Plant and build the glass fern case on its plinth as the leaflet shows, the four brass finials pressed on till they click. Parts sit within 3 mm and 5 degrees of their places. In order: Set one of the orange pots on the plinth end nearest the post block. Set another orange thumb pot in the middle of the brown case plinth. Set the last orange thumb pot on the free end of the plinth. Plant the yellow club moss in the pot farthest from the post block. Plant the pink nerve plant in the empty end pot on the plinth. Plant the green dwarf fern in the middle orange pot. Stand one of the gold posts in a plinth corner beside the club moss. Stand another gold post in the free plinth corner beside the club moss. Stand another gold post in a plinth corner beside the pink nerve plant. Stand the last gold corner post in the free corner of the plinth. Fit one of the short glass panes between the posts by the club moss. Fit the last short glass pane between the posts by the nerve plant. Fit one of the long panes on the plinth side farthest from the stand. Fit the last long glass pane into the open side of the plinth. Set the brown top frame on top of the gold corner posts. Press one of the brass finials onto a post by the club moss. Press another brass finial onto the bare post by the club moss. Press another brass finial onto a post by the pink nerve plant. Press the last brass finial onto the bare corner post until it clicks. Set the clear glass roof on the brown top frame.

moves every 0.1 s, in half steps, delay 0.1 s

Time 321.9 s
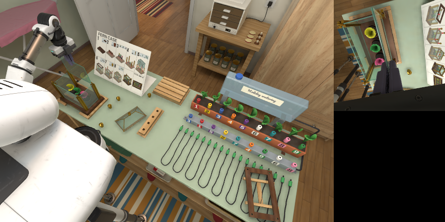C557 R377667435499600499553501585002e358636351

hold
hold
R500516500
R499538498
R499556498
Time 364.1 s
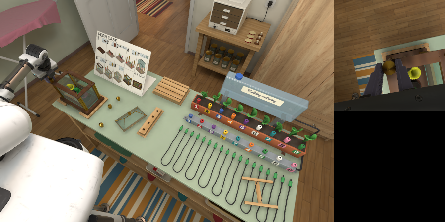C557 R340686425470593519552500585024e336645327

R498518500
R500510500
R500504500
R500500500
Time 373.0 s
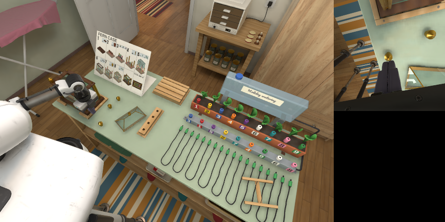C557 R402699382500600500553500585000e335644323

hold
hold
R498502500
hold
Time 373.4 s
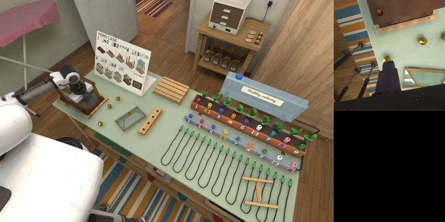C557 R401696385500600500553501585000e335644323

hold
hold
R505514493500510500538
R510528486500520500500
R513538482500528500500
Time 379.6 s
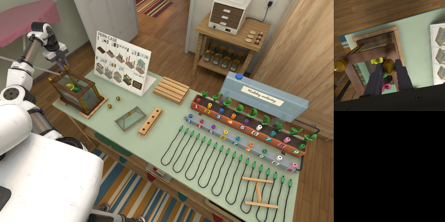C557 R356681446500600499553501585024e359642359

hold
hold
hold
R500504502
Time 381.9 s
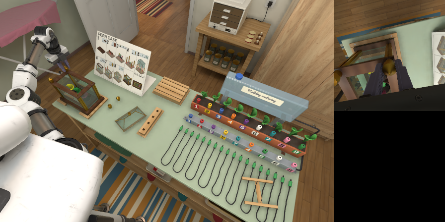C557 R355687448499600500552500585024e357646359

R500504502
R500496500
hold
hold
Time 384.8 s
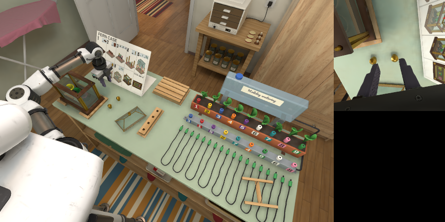C557 R421704425499600500552501585038e358648360

R539580488e508534515
R529558491
R515532493
hold
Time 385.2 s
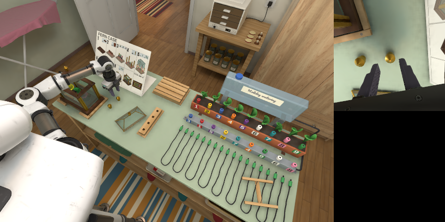C557 R427717423499600500553501585038e360654363

R500500500
hold
hold
hold
R500512500
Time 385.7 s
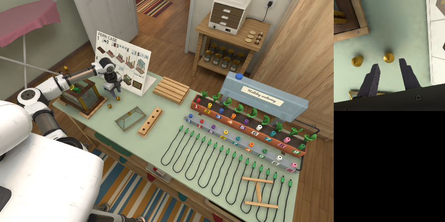C557 R428717423499600500552501585038e360654363

R500528500
R500542498
R500544500
R500540500
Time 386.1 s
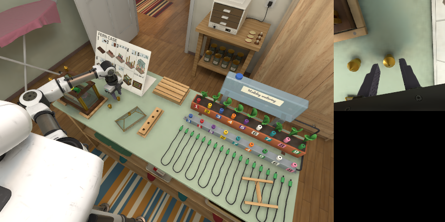C557 R428726423499600500553501585038e360659363

R500530500e498510498
R500518500
hold
hold
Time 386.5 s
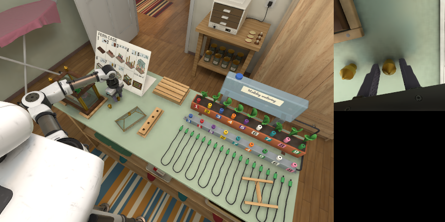C557 R428729423499600500553501585038e360660364

hold
R500500498500500500462
hold
hold
hold
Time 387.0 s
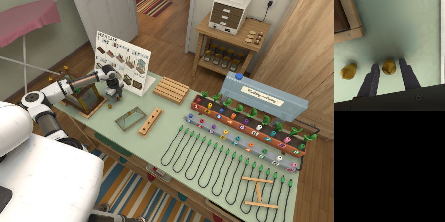C557 R428729422499600500553501585032e360660363

hold
hold
R498482500
R498448500
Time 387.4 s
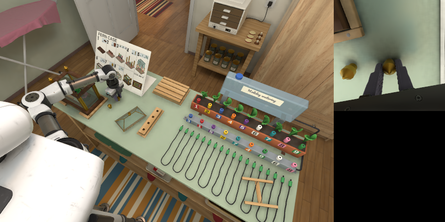C557 R427728422499600500553501585024e360660363

R487420492e490458487
R467406481e475452472
R449406472e462452455
R438414466e457454444
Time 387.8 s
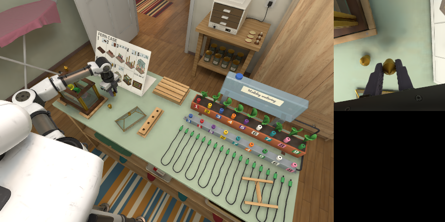C557 R420707418499600500552500585024e355651357

R433416464
R431418463
R429420461e463466437
R429422461e467466436
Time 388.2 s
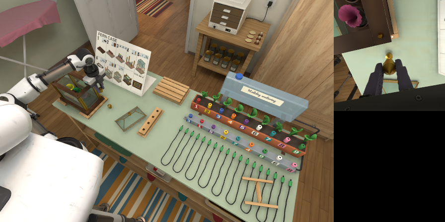C557 R407692411499600500552500585024e346642344

R424432458e466472430
R415450453e464486425
R416472455e464500427
R429492463e472506440
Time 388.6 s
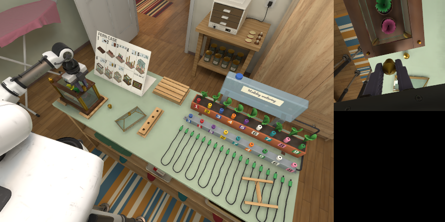C557 R389681401500600500552500585024e339639329

R453502475
R480502489
R495500497
hold
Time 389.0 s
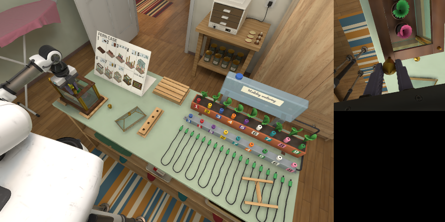C557 R383681398499600500552501585024e336640323

hold
R500504500
R502508500
R502516500
R500520500
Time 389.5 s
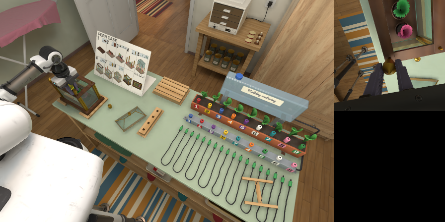C557 R384683398499600500552501585024e336641323

R500524500
R500524500
hold
R500504500
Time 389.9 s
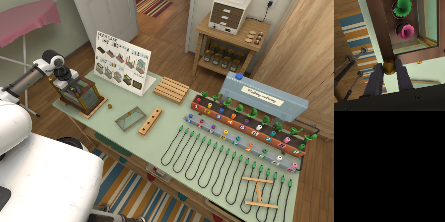C557 R384687398499600500552501585024e335644323

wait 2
R500510500
R500518500e497504496
R500526502e497506496
R498534502
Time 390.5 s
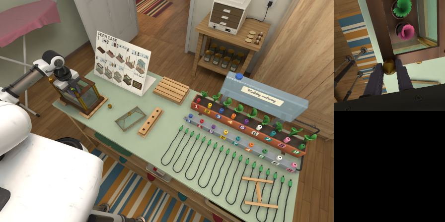C557 R384687398499600500552500585024e335643323

hold
R500530500
R500526500
hold
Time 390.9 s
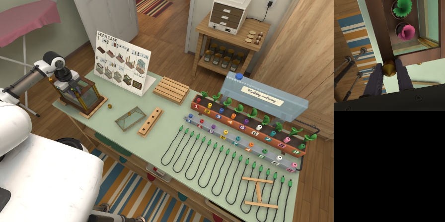C557 R384688398499600501552500585024e335644323

R500516500
R500506500
R500498500
R500492500
R500490500
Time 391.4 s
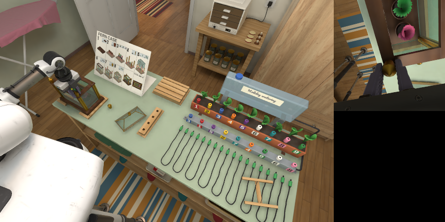C557 R384688398499600500552501585024e335644323

hold
hold
hold
R500502500
R500508500
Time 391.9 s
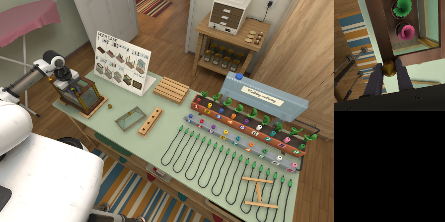C557 R384688398499600500552501585024e335644323

R500508500
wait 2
R500504500500500500510
R500504500500500500509
hold
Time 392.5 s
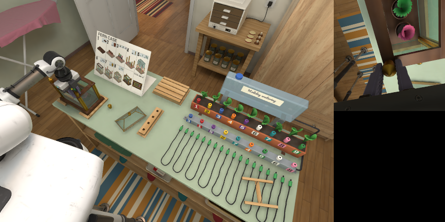C557 R384688398499600500552501585024e335644323

hold
hold
hold
R498490498
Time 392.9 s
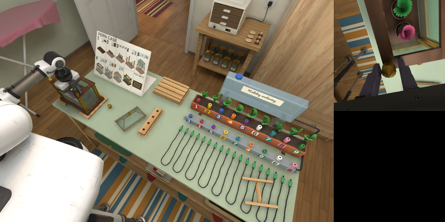C557 R384689398499600500552501585033e335644323

R498472498e504482497
R497458496e505474495
R497454494e505476495
R497464496e504484497
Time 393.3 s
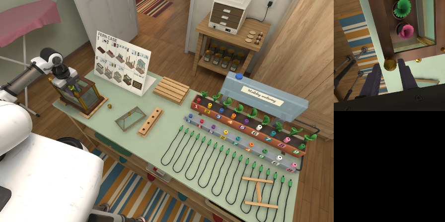C557 R383680397499600500552501585033e336640322

Re502492500
hold
hold
R500500500
R500500500500500498467
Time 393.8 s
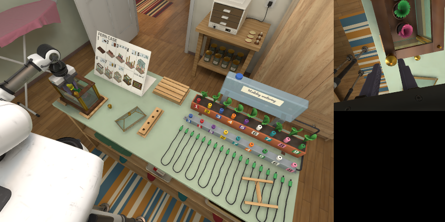C557 R383679397499600500552501585033e336639322

hold
hold
hold
hold
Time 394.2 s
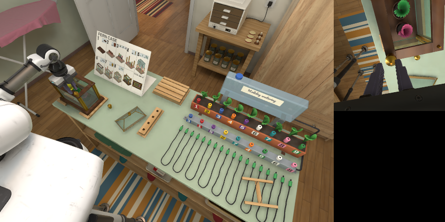C557 R383679397500600500552500585009e336640322

hold
hold
R500502500
R500506500
R500510500
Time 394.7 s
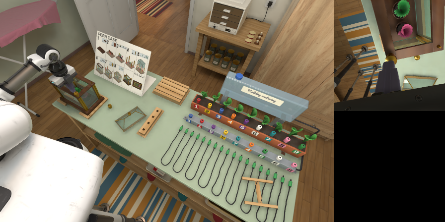C557 R383679397500600500552500585000e336640322

R500514500
hold
hold
hold
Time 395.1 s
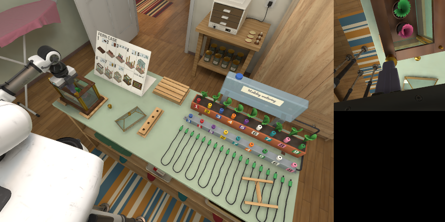C557 R383681397500600500552500585000e336641322

R498512500
R498520500
R500530500
R500538500
R500540500
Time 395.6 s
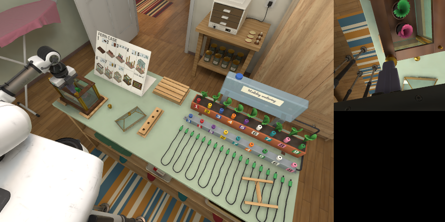C557 R383681397500600501552499585000e335642322

hold
hold
hold
R498530500e500502500
R498520500
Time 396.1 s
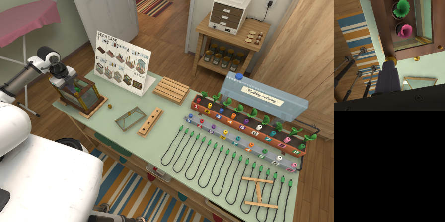C557 R383681397500600501552499585000e336641322

R498512500
R500506500
hold
hold
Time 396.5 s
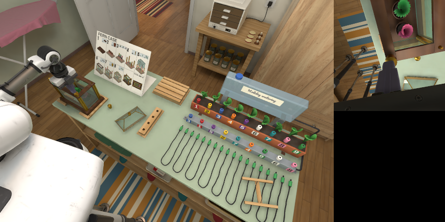C557 R383681397500600500552500585000e336641322

R519486505498508502538
R540468512498518500500
R560470519500526500500e524482547
R568492519500530500500e524490551
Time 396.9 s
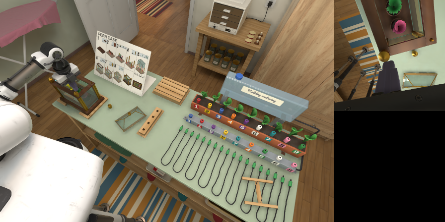C557 R392676400500600499564501577010e339638328

R564530520500530500500e520510549
R555564517500526500500e513530544
R547584515500522500500e508540537
R543586513500520500500e505542532
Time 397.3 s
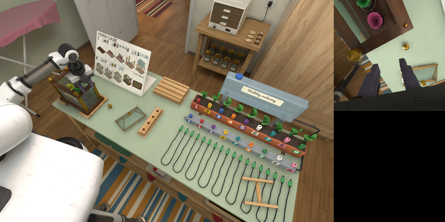C557 R402687403499600499576501565038e342643338

R540588512500518498500e509542533
R540588512502518500500e509544531
R538586512502516500500e513544532
R538582512500516500500e515540532
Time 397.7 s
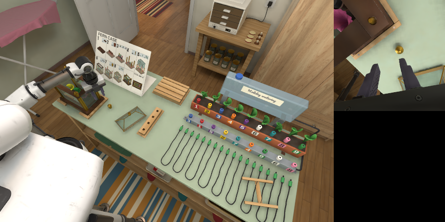C557 R411706406500600499584501554038e344652345

R532570509500514500500e512534524
R523552506500510500500
R512528502500506500500
hold
